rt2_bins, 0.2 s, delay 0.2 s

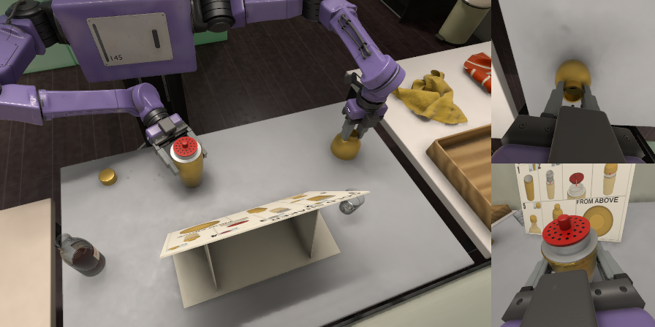R 476 99 92, 84 46 -31, 48 -88 0, 76. L 459 565 76, 0 0 -100, -1 -100 0, 35. Base. Camera 934 114 738, -54 16 -83, 22 97 4

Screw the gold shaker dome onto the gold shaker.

0 128 128 128 128 128 128 76 129 103 144 128 128 136 255 128 128 128
